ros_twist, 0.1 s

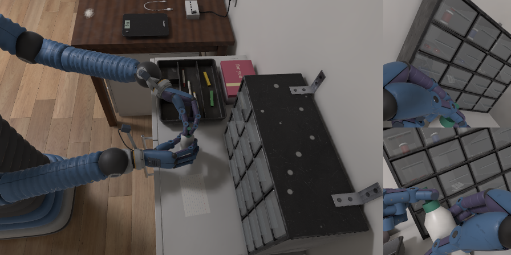R 887 -133 52, 71 64 -29, 70 -67 26, 41, tips 15 18 146, 22 74 144, 5 73 143, -10 73 139. L 885 -144 123, 5 -97 -25, -99 -3 -10, 0, tips 16 -36 144, 15 -55 142, 6 -37 75, -9 -34 60. Camera 815 -547 799, 11 52 -85, 99 -11 6

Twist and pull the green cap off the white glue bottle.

right_twist: {linear: {x: 0.000, y: 0.000, z: 0.000}, angular: {x: 0.00, y: 0.00, z: 0.00}}
right_gripper: {position: 0.025}
right_thumb: {thumb_x: 0.000, thumb_y: 0.000, thumb_z: 0.000}
right_index: {index_x: 0.000, index_y: 0.000, index_z: 0.000}
right_middle: {middle_x: 0.000, middle_y: 0.000, middle_z: 0.000}
right_ring: {ring_x: 0.000, ring_y: 0.000, ring_z: 0.000}
left_twist: {linear: {x: -0.008, y: 0.005, z: 0.002}, angular: {x: -0.07, y: -0.01, z: 0.53}}
left_gripper: {position: 0.000}
left_thumb: {thumb_x: 0.000, thumb_y: 0.000, thumb_z: 0.000}
left_index: {index_x: 0.000, index_y: 0.000, index_z: 0.000}
left_middle: {middle_x: 0.000, middle_y: 0.000, middle_z: 0.000}
left_ring: {ring_x: 0.000, ring_y: -0.017, ring_z: -0.009}
